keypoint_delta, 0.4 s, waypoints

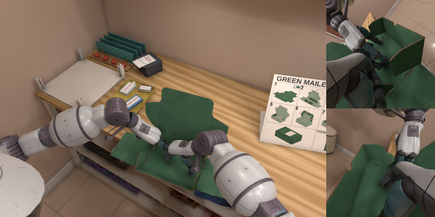R 26 948 588, 0 100 1, -80 -1 59, 95, tips 21 0 153, 30 114 155, 6 117 154. L -81 927 694, 11 92 38, -92 -5 39, 0, tips 24 -46 132, 28 -65 134, 9 -56 79. Base. Camera 1770, -3 72 69, 100 4 0

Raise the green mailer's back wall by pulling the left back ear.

R505514500498502499491498505t501499500i500503500m500500500 L502513507497501499497502499t502488495i503513494m500500500 B500500500
